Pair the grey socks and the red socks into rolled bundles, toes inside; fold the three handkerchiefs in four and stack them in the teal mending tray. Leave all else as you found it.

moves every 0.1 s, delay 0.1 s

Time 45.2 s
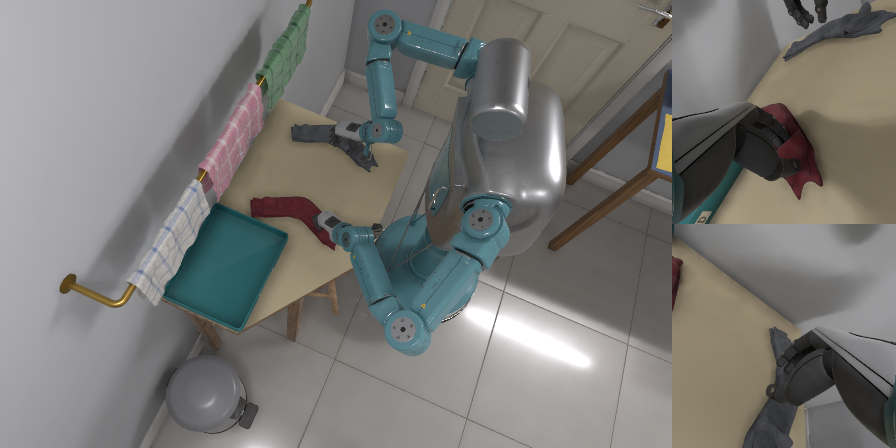C566 R540837458495600504423493564030t515524625i521570625m504569625e561768509 L528850392498600503565504424030t515473624i521427625m504429625e569788305

R520513511500509500500e498496494
R518513509500508500500e497495491
R515514506501507499500e497500491
R513514504501506499500e498508494
R511515503500504500500e499512496
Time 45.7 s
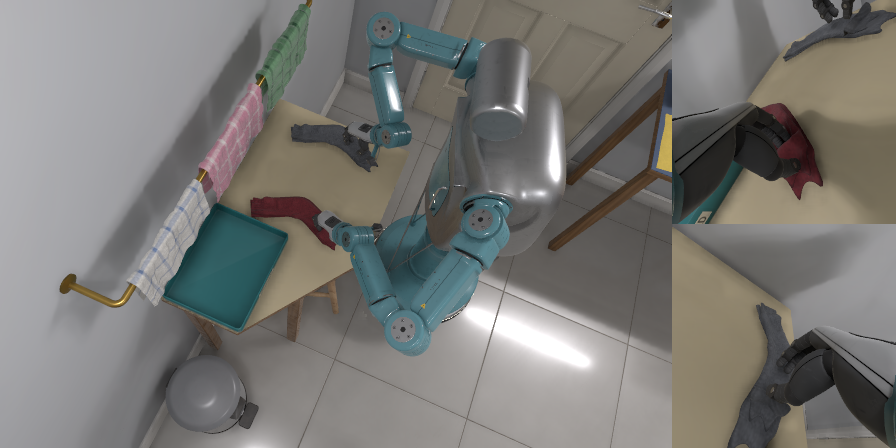C566 R549844463496600505433493574030t515524625i521570625m504569625e560765506 L528850392498600503565504424030t515473624i521427625m504429625e569788305

R508515502500502500500
R506514501
R505510500
hold
R500502500
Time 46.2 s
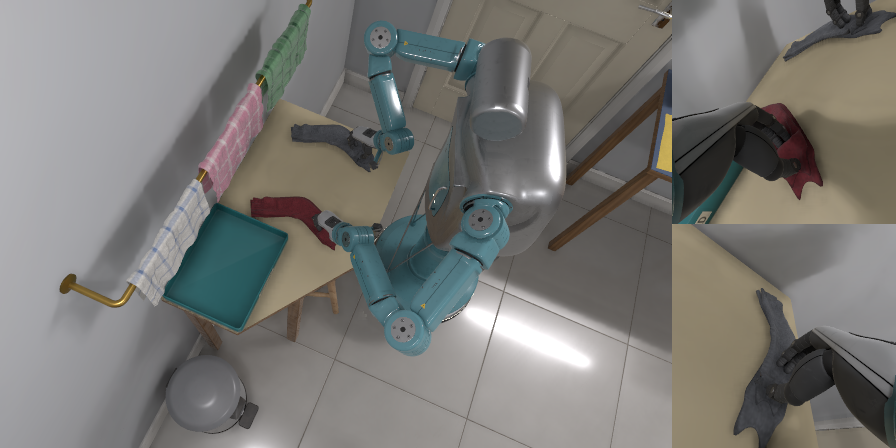C566 R553850464496600506435493576030t515524625i521570625m504569625e559771504 L528850392498600503565504424030t515473624i521427625m504429625e569788305

hold
hold
R501500499t499498500i500501500m500502500
R502500498t499491500i500507500m500508500
R502501497t499484499i500512500m500513500
R502501497499500500500t500479499i500514500m500514500
